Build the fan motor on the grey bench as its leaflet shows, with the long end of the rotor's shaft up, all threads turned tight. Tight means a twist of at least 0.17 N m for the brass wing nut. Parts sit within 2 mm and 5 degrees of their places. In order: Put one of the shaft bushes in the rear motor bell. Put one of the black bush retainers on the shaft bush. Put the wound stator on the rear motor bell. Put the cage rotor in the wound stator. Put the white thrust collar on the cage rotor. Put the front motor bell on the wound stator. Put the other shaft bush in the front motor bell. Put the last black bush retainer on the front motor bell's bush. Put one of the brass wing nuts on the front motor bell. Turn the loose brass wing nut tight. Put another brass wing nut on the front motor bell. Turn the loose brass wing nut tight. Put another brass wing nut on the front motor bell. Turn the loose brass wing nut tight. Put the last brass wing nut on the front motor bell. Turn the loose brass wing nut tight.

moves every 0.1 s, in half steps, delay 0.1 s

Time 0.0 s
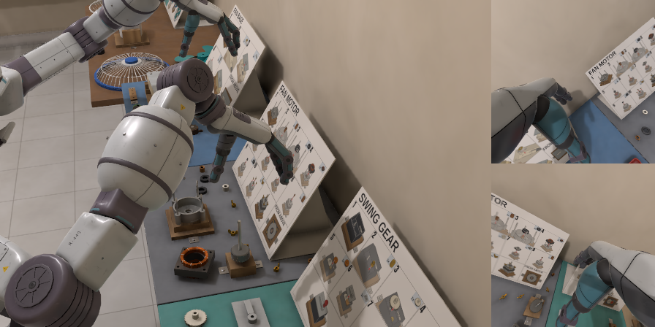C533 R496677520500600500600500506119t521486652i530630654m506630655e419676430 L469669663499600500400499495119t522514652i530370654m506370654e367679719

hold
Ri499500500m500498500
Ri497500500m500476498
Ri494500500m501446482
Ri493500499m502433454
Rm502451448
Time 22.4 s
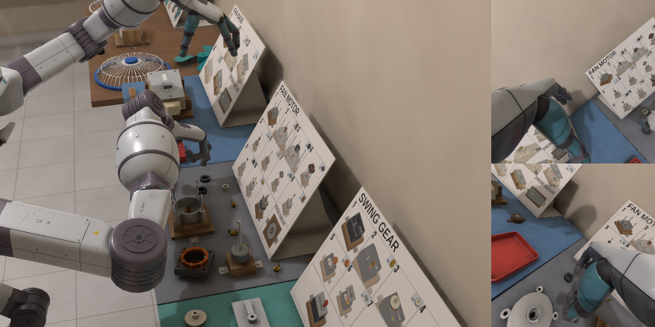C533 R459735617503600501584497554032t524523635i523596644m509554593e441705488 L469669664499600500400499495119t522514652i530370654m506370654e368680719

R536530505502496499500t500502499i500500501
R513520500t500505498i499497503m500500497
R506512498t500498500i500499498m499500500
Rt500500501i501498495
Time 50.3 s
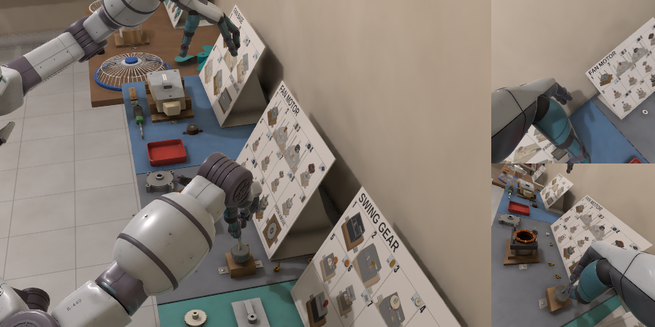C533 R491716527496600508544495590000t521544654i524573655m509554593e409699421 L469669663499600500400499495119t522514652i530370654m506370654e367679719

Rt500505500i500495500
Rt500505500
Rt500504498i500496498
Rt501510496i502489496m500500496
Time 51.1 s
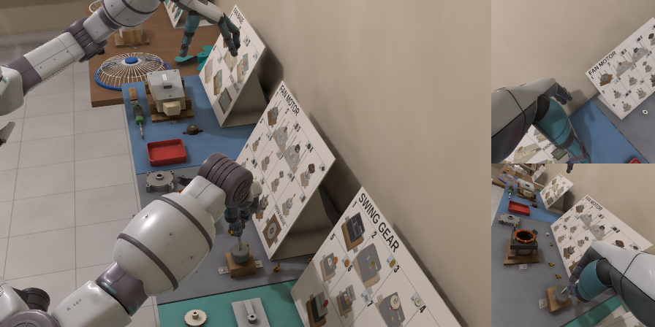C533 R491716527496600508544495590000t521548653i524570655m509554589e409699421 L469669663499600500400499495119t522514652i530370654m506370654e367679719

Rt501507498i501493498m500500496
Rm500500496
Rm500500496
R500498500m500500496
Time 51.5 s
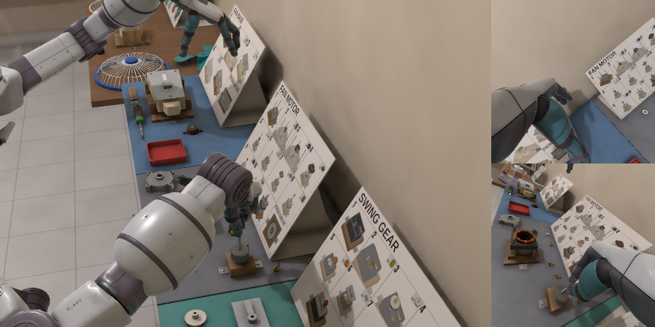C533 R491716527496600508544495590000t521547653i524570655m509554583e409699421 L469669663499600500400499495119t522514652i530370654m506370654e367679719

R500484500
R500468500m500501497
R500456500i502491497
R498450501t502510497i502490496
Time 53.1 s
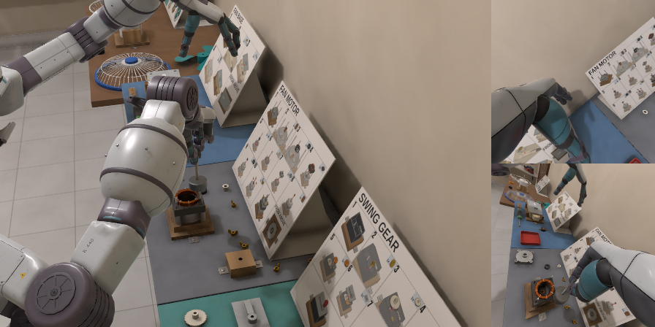C533 R462688564496600507544495589000t520548653i524569655m509555579e424684437 L469669663499600500400499495119t522514652i530370654m506370654e367679719

R464510545
R483520521
R496520505
R499512498
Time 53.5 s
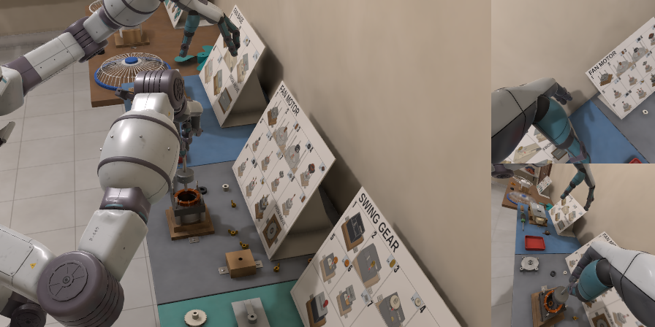C533 R457691570496600507544495589000t520548653i524569655m509555579e426685440 L469669663499600500400499495119t522514652i530370654m506370654e367679719

Rt505516495
hold
hold
hold
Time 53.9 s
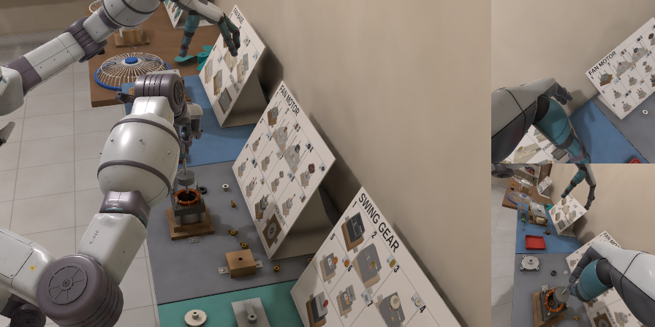C533 R457692570496600507544495590000t521547653i524569655m509555579e426685440 L469669664499600500400499495119t522514652i530370654m506370654e367679719

hold
hold
hold
R497516500503498500500
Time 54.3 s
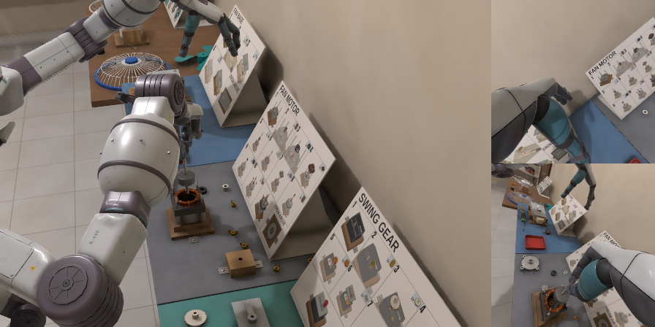C533 R457692570496600507544495590000t521547653i524569655m509555579e426685440 L469669663499600500400499495119t522514652i530370654m506370654e367679719

R496534498506498501500
R496548498
R499546498
R498538501
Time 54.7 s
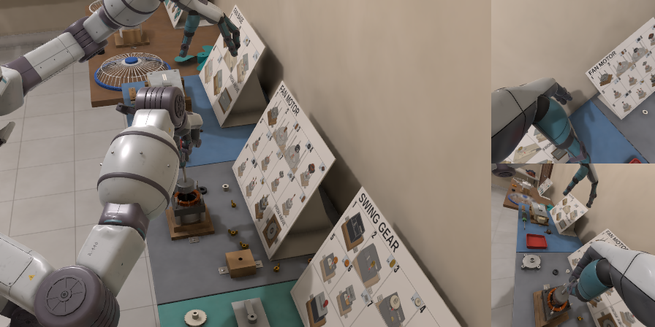C533 R457700569495599510544493590000t521547653i524569655m509555579e424691438 L469669663499600500400499495119t522514652i530370654m506370654e367679719

R500526500
R500518500
R500514500e496502491
R500512500
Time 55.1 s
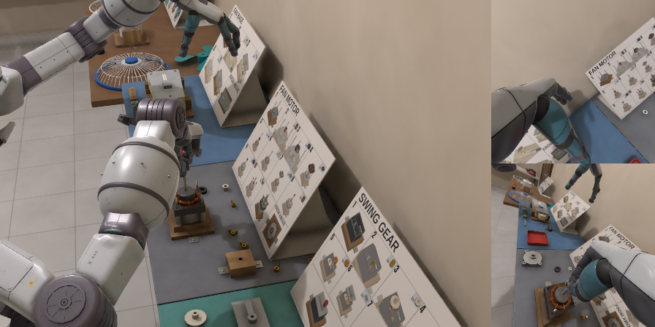C533 R457704570495599510544493590000t521547653i524569655m509555579e423694437 L469669664499600500400499495119t522514652i530370654m506370654e367679719

R500508500
R500506500
hold
hold
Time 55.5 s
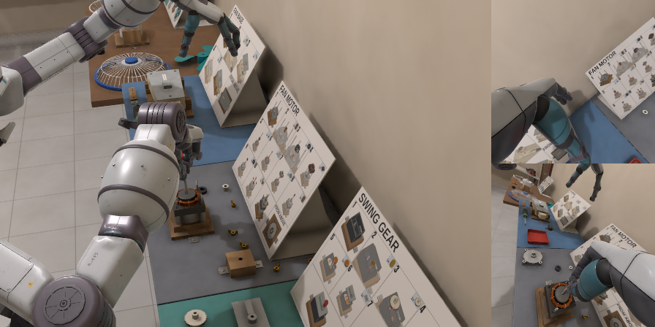C533 R457706570495599510544493590000t521547653i524569655m509555579e423694436 L469669663499600500400499495119t522514652i530370654m506370654e367679719

hold
R500508500
R498516501
R497520500
R499516498t504513496i502488496
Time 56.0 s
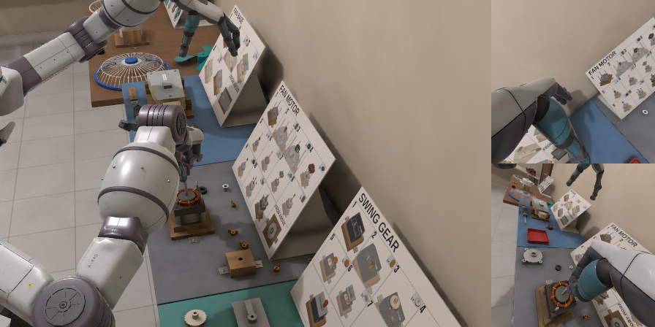C533 R457709570495599510544493590000t521547653i524569655m509555579e422696436 L469669663499600500400499495119t522514652i530370654m506370654e367680719

R500510500t501504499i500496499
Rt500499500i500501500
hold
Rt500499500
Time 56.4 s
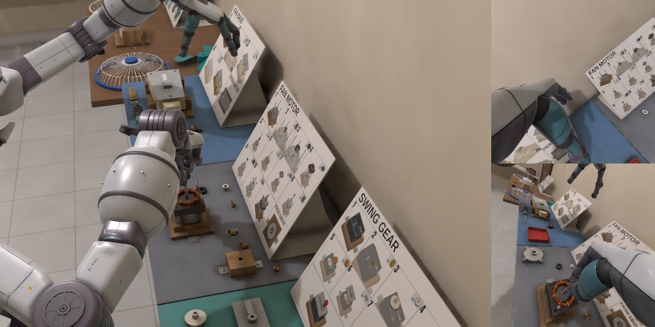C533 R457710570495599510544493590000t520545653i524571655m509555579e422696436 L469669663499600500400499495119t522514652i530370654m506370654e367679719

Ri500501500
Rt501497500i500503500
Rt501493499i499507499m500499503
Rt501490500i499510500m500500505
Rm500497507
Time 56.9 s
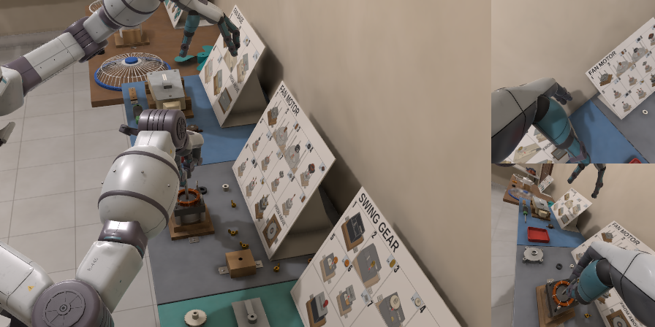C533 R457710570495599510544493590007t521539653i524577655m509555581e422696436 L469669663499600500400499495119t522514652i530370654m506370654e367679719

Ri499504500m500500508
hold
Rm500501505
hold
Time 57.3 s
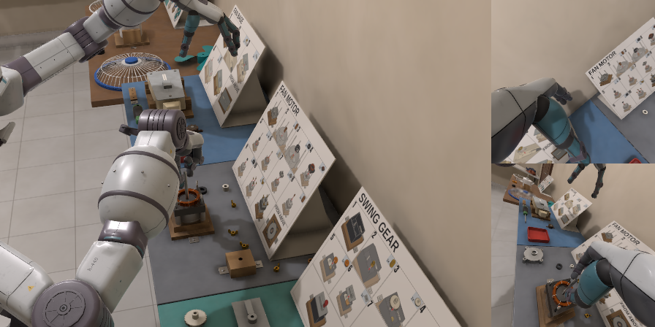C533 R457710570495599510544493590013t521535653i523581655m509554589e422696436 L469669663499600500400499495119t522514652i530370654m506370654e367679719

Rm500500503
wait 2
R500480500m500500501
R500456500
R505434506
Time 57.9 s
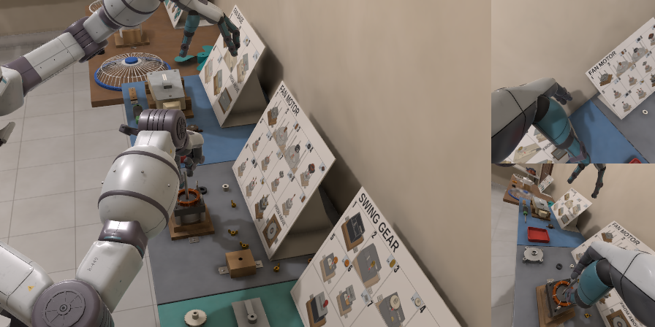C533 R457708570495599510544493590013t521535653i523581655m509554593e423694436 L469669663499600500400499495119t522514652i530370654m506370654e368679719

R513434520t500498500i500502500
R531458547500490500500e536474553
R547496572498480501500
R560530588498474501500
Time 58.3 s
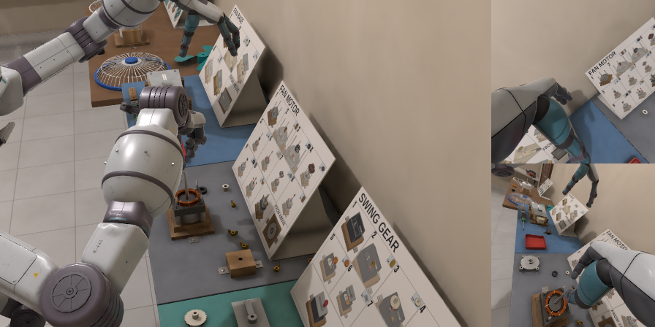C533 R460697576495599510540493592015t521533653i523583655m509554593e429690447 L469669663500600500400500495119t522514652i530370654m506370654e367679719

R562548591500474500500
R561556589499476498500
R560558588499476498500e532522599
R555568582499478498500e525526592
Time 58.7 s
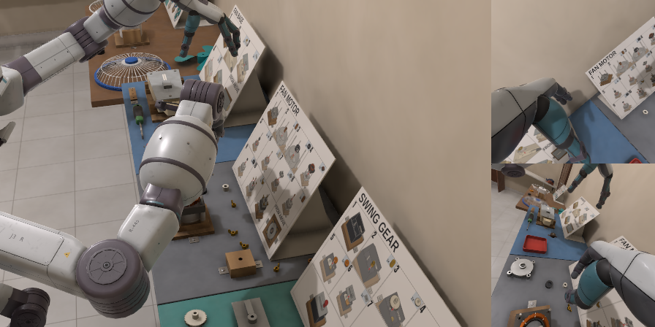C533 R471705591492599508525495597016t521533653i523583655m509554593e436694462 L469669664499600500400499495119t522514652i530370654m506370654e367679719

R546582570500480500500e517536578
R532598549502486499500e505548549
R521600527
R508582511500500497500
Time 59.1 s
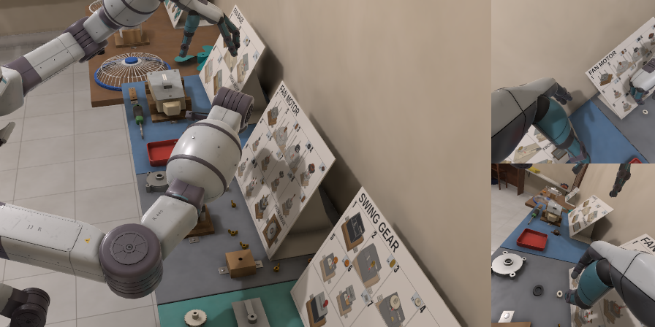C533 R481723606491599506510495599016t521533653i523583655m509554593e440703479 L469669664499600500400499495119t522514652i530370654m506370654e368679719

R501556502
R500530500
R500516500
R500506500
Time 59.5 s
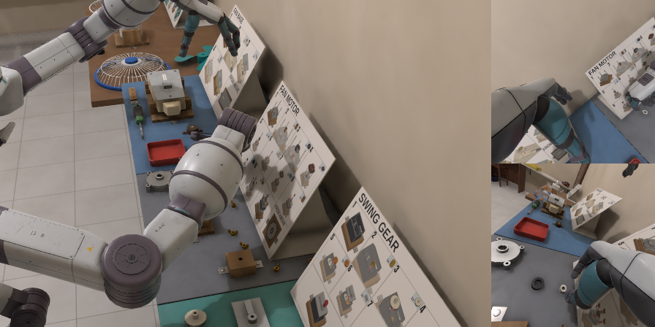C533 R482734607492599506510495599016t521533653i523583655m509554593e439708479 L469669663499600500400499495119t522514652i530370654m506370654e367679719

hold
hold
hold
hold
R493514500
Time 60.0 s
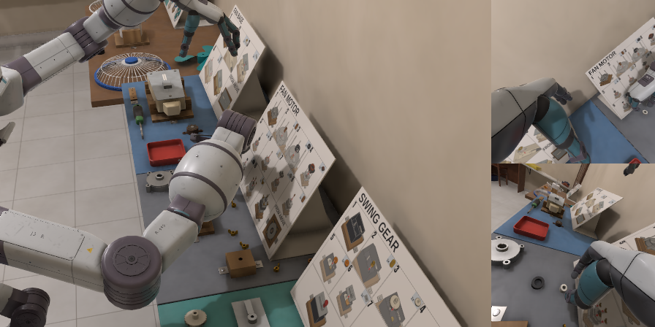C533 R482734607492599506511495599016t521533653i523583655m509554593e438708479 L469669663499600500400499495119t522514652i530370654m506370654e367679719

R487526500
R486534498
R493530498
R496526501
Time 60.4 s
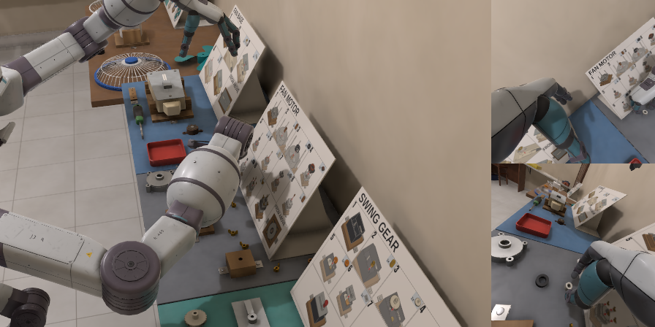C533 R480740607492599506511495599016t521533653i523583655m509554593e437711478 L469669663499600500400499495119t522514652i530370654m506370654e367680719

R498518501
R500508503
R500502500e500494497
R500502500t500503500i500499500
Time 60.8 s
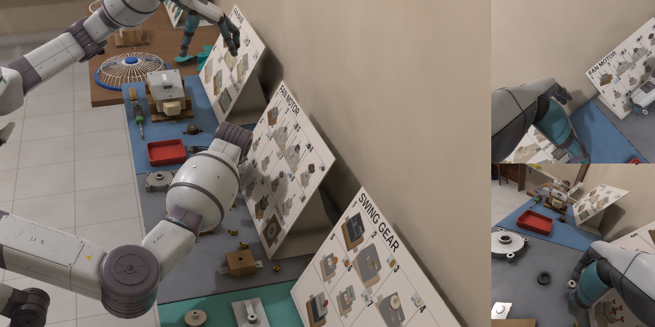C533 R479742607492599506511495599016t521532653i523583655m509554593e437712478 L469669663499600500400499495119t522514652i530370654m506370654e367679719

Rt500506500i500496500
hold
Rt500505500i500496500
Rt500505500i501496500
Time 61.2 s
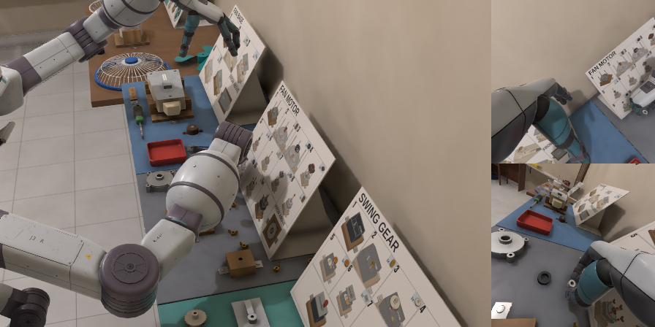C533 R479742607492599506511495599009t521538653i523579655m509554593e437712477 L469669663499600500400499495119t522514652i530370654m506370654e367679719

Rt500505500i501496500
Rt500505500i501496500
Rt500502500i500498500
Rt500503499i500497499m500500499
Rt500507498i500494498m500500496
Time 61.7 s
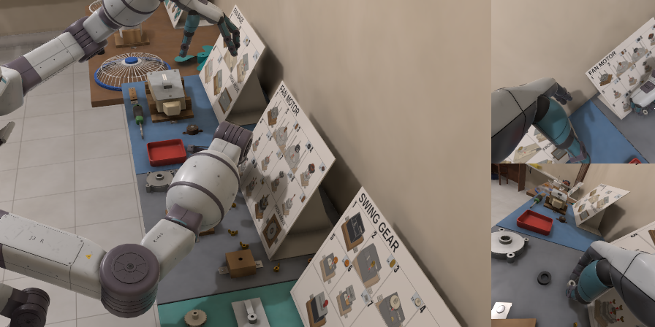C533 R479742607492599506511495599004t522541654i524577655m509554593e437712478 L469669663499600500400499495119t522514652i530370654m506370654e367679719

Ri501494498
Rt500508498i501494499m500500496
Rm500500496
Rm500500496
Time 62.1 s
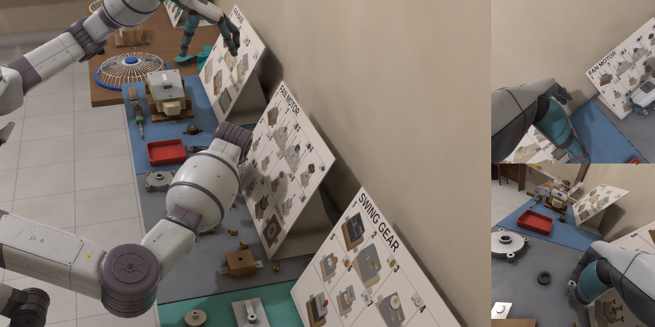C533 R479742607492599506511495599003t521542653i524576655m509554588e437712478 L469669663499600500400499495119t522514652i530370654m506370654e367679719

Ri501493498m500500496
hold
R500490500m500500496
R500470500
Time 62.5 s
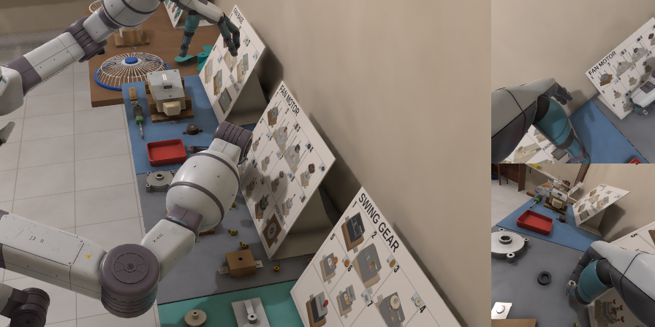C533 R479742607492599506511495599003t521542653i524575655m509554584e437712478 L469669663499600500400499495119t522514652i530370654m506370654e367679719

R497444492500498500500i501494498m500500496
R489426478500494500500
R478418459500490500500t501507498m500501498e501462469
R468418439500484500500e496462452
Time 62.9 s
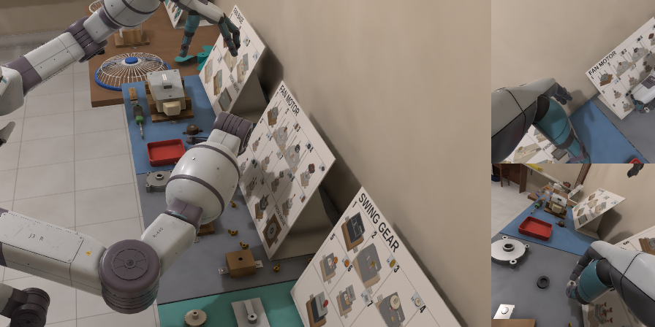C533 R478731604492599506508495600003t521542653i524576655m509554580e438706475 L469669664499600500400499495119t522514652i530370654m506370654e367679719

R461418426500480500500e493466448
R459416423501478502500e490468447
R459416423500478503500
R459418423500478503500
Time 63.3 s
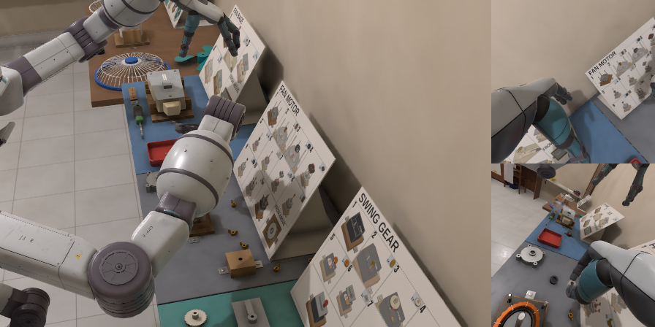C533 R470714590492600506495494600003t521542653i524576655m509555579e436699463 L469669663499600500400499495119t522514652i530370654m506370654e367679719

R459420423498478501500
R461424426498480501500
R467438437498484504500
R476464455498488504500e492482476
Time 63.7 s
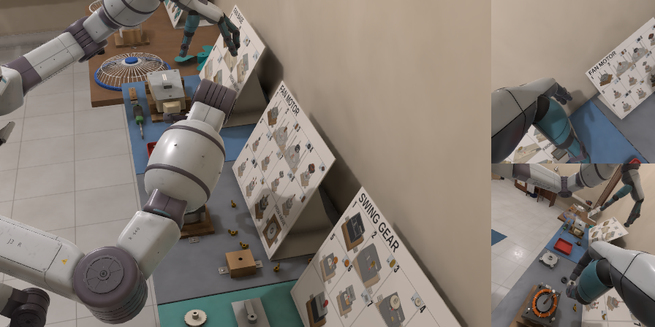C533 R462698575492600504481494598003t521542653i524576655m509555579e433694455 L469669663499600500400499495119t522514652i530370654m506370654e367679719

R486488475498492504500
R494504489498496501500
hold
R502504499
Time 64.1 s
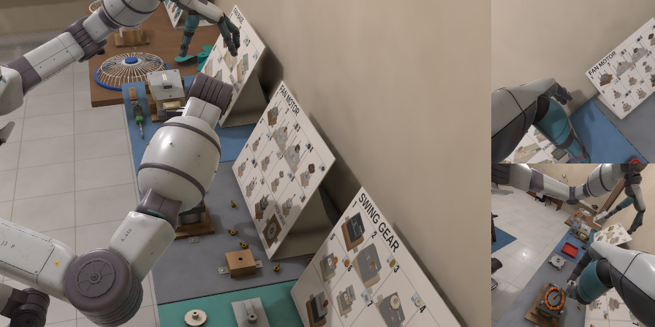C533 R459696570491600503476495597003t521542653i524576655m509555579e432694453 L469669664499600500400499495119t522514652i530370654m506370654e367679719

hold
R500502500
hold
hold
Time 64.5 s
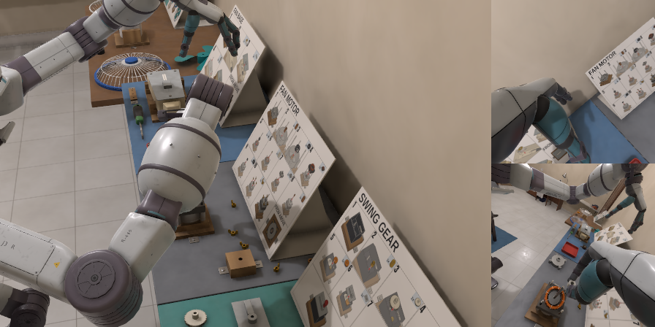C533 R459696570491600503476495597003t521542653i524576655m509555579e432694453 L469669663499600500400499495119t522514652i530370654m506370654e367679719

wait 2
R490514497
R484526495
R486530495
R494522499
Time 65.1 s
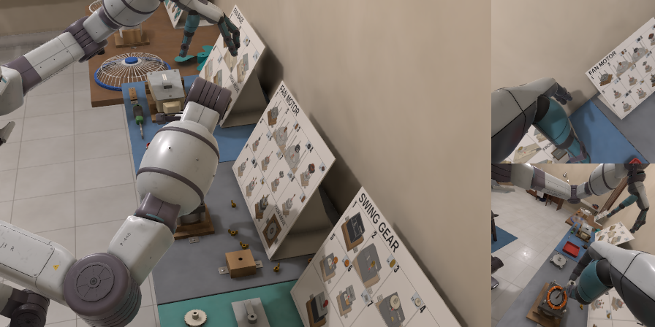C533 R457700570491600503476495597003t521542653i524576655m509555579e431696451 L469669663499600500400499495119t522514652i530370654m506370654e367679719

R497518500
R500514500
R500508500
hold
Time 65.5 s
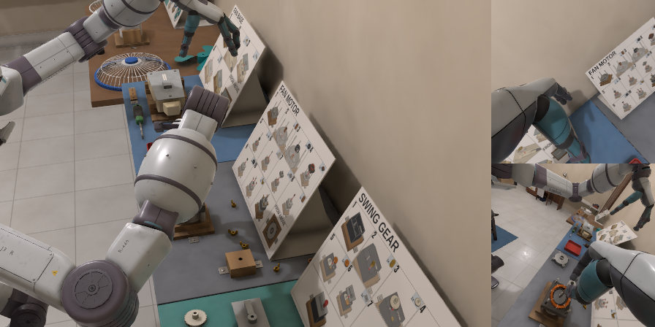C533 R457703570491600503476495597003t521542653i524576655m509555579e430698451 L469669664499600500400499495119t522514652i530370654m506370654e367679719

hold
hold
R500518500
R500538500
R502556499e491526492
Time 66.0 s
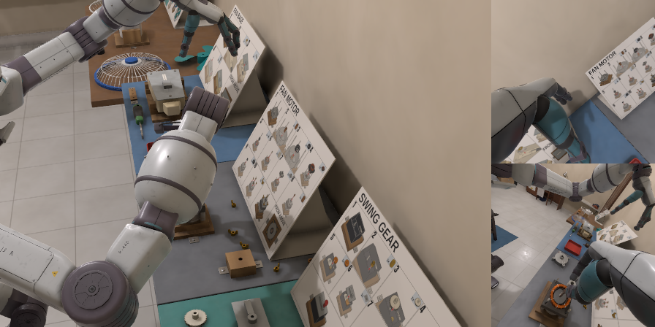C533 R457705570491600503476495597003t521542653i524576655m509555579e430700450 L469669664499600500400499495119t522514652i530370654m506370654e367679719

R502560499e490526490
R499558498e490524490
R497552500
R500538500
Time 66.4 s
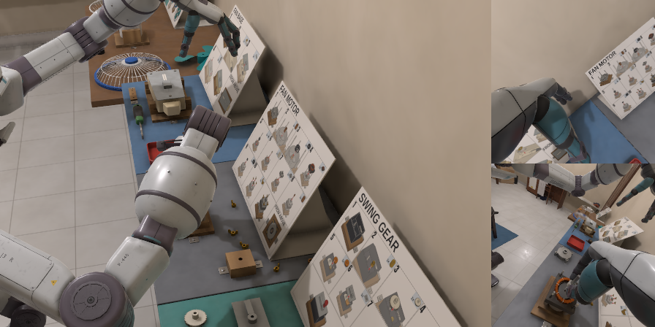C533 R457716569490600503476495597003t521542653i524576655m509555579e428704449 L469669663499600500400499495119t522514652i530370654m506370654e367679719

R500526500t501505499i500495499
R500514500t500502500i500498500
Rt500499500i500501500
hold
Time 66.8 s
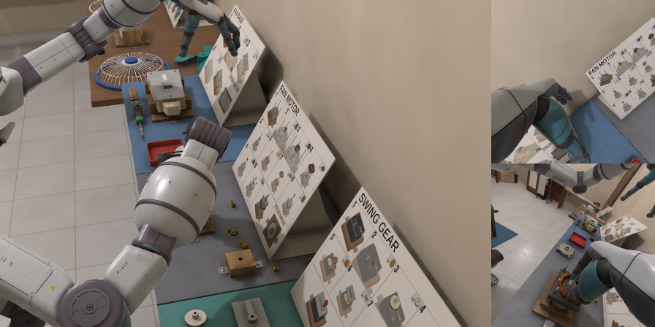C533 R457721570491600503476495597003t521543653i523577655m509555579e427707448 L469669664499600500400499495119t522514652i530370654m506370654e367679719

Rt500497500i500500499
hold
Rt500494501i500502500
Rt500493501i500503500
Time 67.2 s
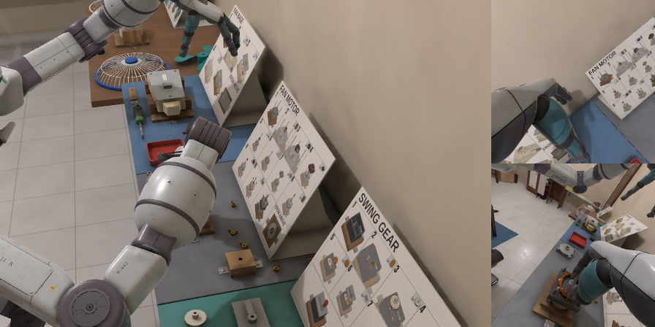C533 R457722570491600503476495597004t521543653i523579655m509555579e427707448 L469669664499600500400499495119t522514652i530370654m506370654e367679719

Rt500492501
Rt500491501
Rt500490501
Rt501489501i500503500
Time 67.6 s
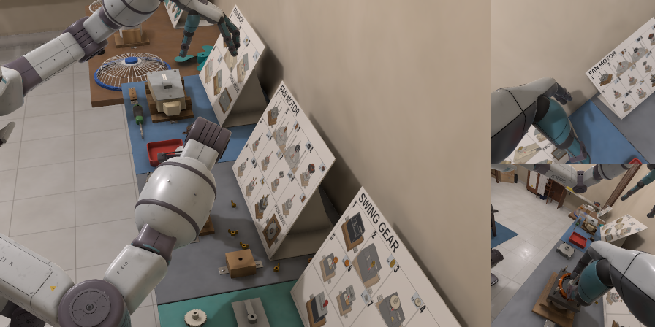C533 R457721570491600503476495597006t521542652i524580654m509555579e427707448 L469669664499600500400499495119t522514652i530370654m506370654e367679719

hold
R500502497t501489502
Rt500492502i499504501m500499514
Rt500498501i499500500m500499513
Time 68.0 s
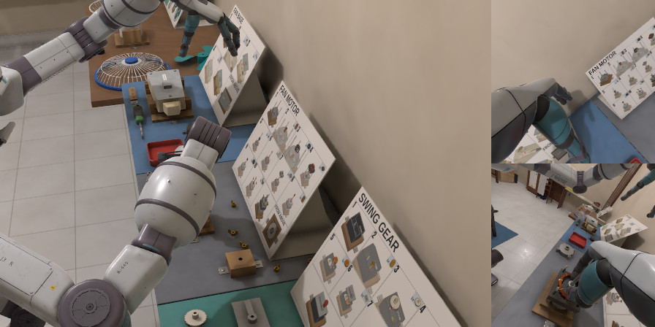C533 R457721570491600503476495597008t521540652i524581654m509555579e427707448 L469669664499600500400499495119t522514652i530370654m506370654e367679719

R500494497t501502500i500496499m500500506
R500476497m500500496
R500450500m500500496
R500428500t500502500i500498500m500500496e514460509
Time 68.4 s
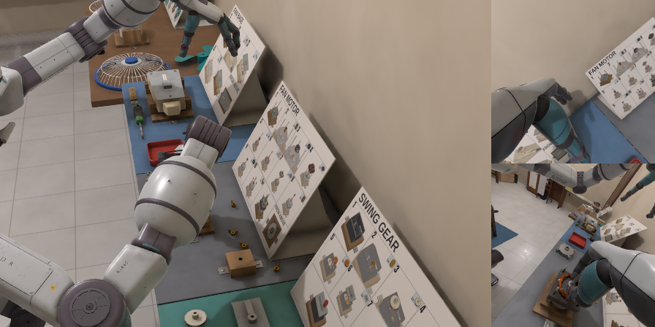C533 R457718569491600503476495597004t522541652i524577653m509554587e428705448 L469669663499600500400499495119t522514652i530370654m506370654e368679719

R498418501t499494502i499505502m499500506e516452511
R501416502t499495501e515452513
R500430500t499494501i499503501m500500503
R502450499m500501502
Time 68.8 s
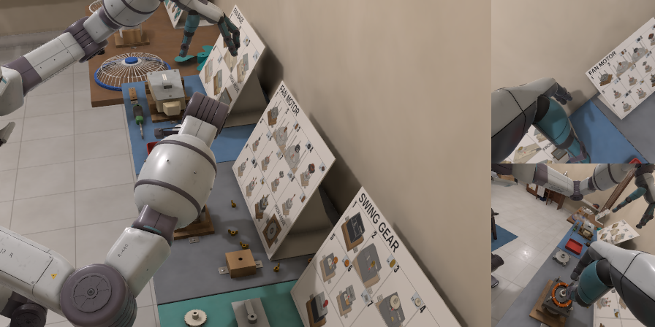C533 R457702570491600503476495597010t521537653i523581655m508554591e431696451 L469669663499600500400499495119t522514652i530370654m506370654e367679719

R500474500i500499500
hold
Rm500500501
hold
